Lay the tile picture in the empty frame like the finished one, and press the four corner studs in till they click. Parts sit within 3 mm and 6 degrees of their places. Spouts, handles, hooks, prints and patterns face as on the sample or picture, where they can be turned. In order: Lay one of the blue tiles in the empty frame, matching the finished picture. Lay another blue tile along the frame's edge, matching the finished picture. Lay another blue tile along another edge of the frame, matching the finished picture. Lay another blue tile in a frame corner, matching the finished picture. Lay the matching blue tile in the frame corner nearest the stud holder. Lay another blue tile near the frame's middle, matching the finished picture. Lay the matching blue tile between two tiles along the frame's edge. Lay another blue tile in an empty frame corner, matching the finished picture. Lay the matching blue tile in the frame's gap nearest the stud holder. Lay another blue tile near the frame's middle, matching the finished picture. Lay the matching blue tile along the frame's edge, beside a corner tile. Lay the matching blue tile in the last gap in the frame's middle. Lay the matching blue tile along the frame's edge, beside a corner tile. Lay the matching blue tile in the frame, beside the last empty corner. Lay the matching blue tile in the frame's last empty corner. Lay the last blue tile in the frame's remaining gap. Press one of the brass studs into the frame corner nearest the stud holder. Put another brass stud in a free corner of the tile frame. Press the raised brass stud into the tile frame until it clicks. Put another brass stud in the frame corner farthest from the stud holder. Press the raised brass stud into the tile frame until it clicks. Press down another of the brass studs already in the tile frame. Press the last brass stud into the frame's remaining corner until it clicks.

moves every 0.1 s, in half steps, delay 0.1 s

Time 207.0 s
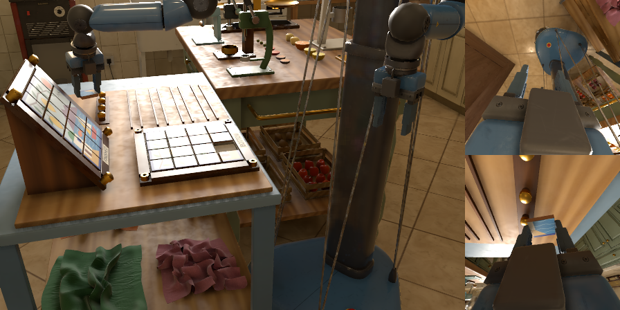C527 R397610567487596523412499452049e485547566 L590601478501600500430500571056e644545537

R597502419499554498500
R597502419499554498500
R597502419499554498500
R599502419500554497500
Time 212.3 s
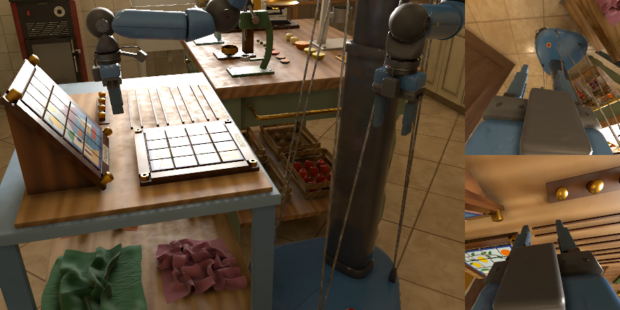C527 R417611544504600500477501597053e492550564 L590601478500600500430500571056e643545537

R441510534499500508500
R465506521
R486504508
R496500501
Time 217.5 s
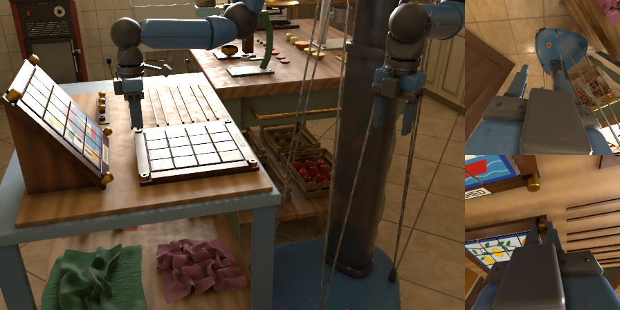C527 R438614521500600500477500597020e508556561 L590601478501600500430500571056e643545537

R501516502
R501516502
R500516500
R501518502
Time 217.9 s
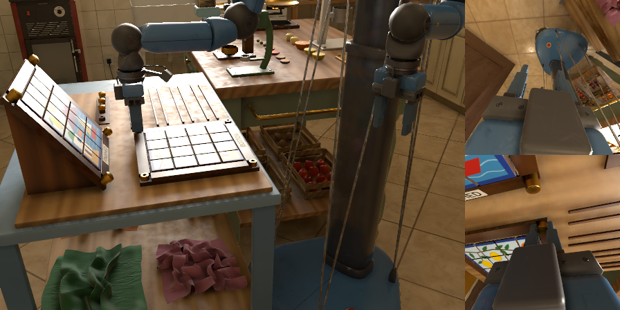C527 R438617521500600500477500597020e507556561 L590601478500600500430500571056e643545537

R501522502
R500522503
hold
hold
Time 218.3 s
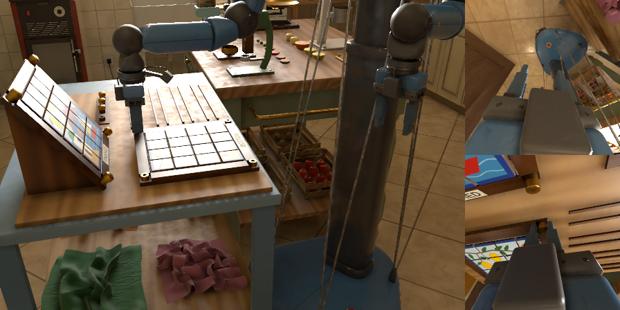C527 R438618521499600499477500597020e507556561 L591601478500600500430500571056e643545537

R501508502
R501496502
R500492500
hold
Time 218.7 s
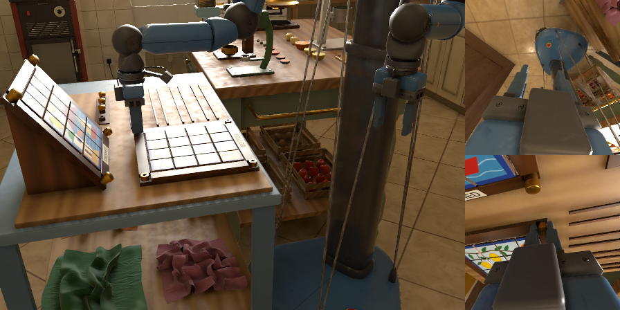C527 R438618521500600500477500597020e508556561 L590601478501600500430500571056e643545537

R500490500
hold
hold
hold
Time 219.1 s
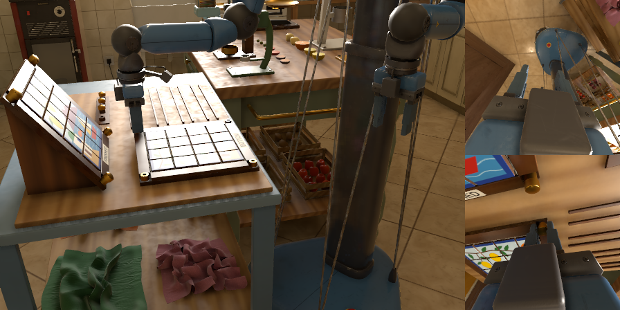C527 R439618521500600500477500597020e508556561 L590600478501600500430500571056e643545537

R500494500500500500512
L503500500
hold
hold
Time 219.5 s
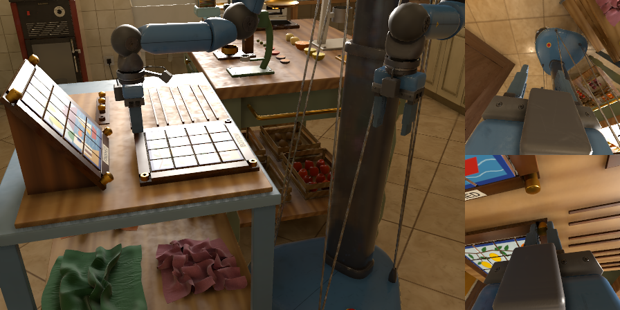C527 R438618521500600500477500597021e507556561 L590601478501600500430500571056e643545538

hold
R501502502
R500500500
R500494500
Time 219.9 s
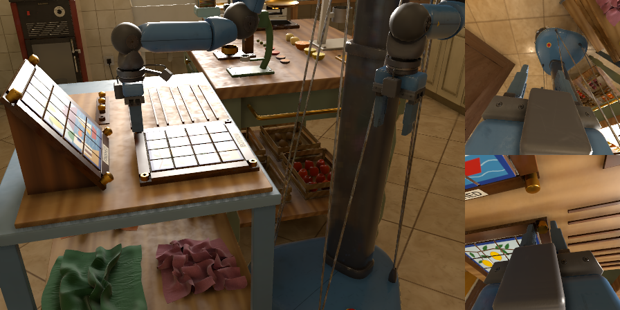C527 R438617521500600500477500597032e507556561 L590601478500600500430500571056e643545538

R500486500
R496478505
R491472512
R477476529
